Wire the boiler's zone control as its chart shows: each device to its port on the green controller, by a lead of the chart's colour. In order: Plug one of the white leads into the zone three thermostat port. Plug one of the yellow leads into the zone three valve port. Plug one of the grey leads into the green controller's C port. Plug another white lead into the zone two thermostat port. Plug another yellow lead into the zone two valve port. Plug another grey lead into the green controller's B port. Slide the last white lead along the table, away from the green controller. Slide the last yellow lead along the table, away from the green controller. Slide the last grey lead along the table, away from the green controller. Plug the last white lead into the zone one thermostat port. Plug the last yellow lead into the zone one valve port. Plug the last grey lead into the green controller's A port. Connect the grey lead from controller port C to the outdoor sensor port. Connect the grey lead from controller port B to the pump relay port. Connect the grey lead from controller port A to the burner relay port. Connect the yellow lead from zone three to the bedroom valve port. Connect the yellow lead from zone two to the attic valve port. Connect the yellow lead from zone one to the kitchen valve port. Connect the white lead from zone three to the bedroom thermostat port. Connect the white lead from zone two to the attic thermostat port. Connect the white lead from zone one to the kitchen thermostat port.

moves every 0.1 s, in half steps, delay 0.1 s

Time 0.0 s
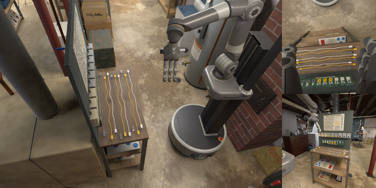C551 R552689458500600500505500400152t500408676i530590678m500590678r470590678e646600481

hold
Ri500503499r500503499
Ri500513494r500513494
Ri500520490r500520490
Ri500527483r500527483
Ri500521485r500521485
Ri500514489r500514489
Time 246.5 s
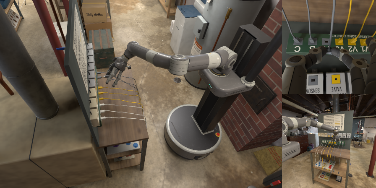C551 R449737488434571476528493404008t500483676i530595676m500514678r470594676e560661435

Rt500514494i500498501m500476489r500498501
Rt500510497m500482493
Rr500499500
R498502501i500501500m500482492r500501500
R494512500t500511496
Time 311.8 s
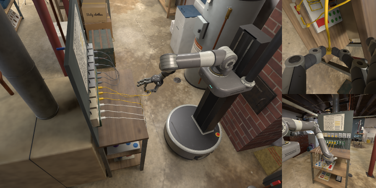C551 R526795505437574475422441523008t500482675i530595676m500514677r470595676e551675456

R492432510524454497500e513482463
R494432510525454499500e513486465
R494432508525456499500e515486463
R491432507524456497500e515488465
R487432504523456500500e515490463
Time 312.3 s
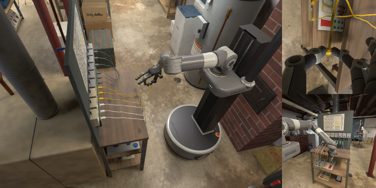C551 R525776507451582469422444474008t500482675i530595676m500514677r470595676e555670444

R477434492523460502500e520492459
R463436479522464506500e525492449
R449438464522468513500e532494441
R438440455521470515500e535494439
R432442448519472517500e536498442
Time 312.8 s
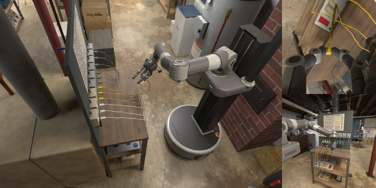C551 R515758502457586472441450436008t500482675i530595676m500514677r470595676e561667431

R431442446520474519500e537502446
R431440444520474519500e538502448
R429440447520474519500e533508456
R429444447520474519500e528512465
R431444446518474520500e525508470
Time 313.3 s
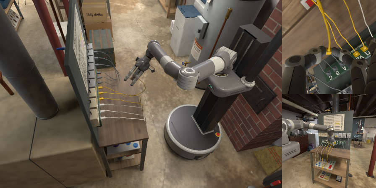C551 R495741487450583477469458415008t500482675i530595676m500514677r470595676e571668416

R429446447518474520500e520512476
R430452449520472519500e517520479
R428462451520474521500e512526484
R427472452520474521500e504532493
R428484456520474519500e496538501
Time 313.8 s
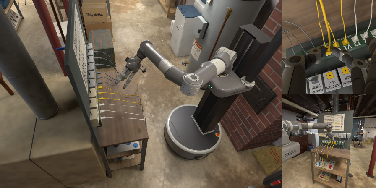C551 R475728473441578478500473404008t500482675i530595676m500514677r470595676e576672410

R426492458518474520500e493542504
R434496462515476519500e492538508
R443496468515480517500e495532505
R461496478511486511500e495522505
R476498488506492507500e499516502
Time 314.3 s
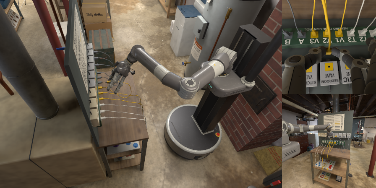C551 R457726462435572476525491404008t500482675i530595676m500514677r470595676e574682411

R489498497502496506500
hold
hold
hold
R496494499
